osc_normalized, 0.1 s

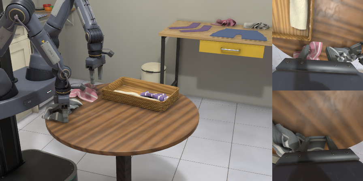R 360 -46 14, 0 1 -100, 61 -79 -1, 57. L 380 192 121, 1 -1 -100, 0 -100 1, 57. Camera 1275 -1134 731, -42 82 -39, 89 45 0

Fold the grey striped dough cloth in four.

[-0.006, 0.005, 0.000, 0.000, 0.000, 0.000, 0.14, 0.000, 0.000, 0.000, 0.000, 0.000, 0.000, -0.04]
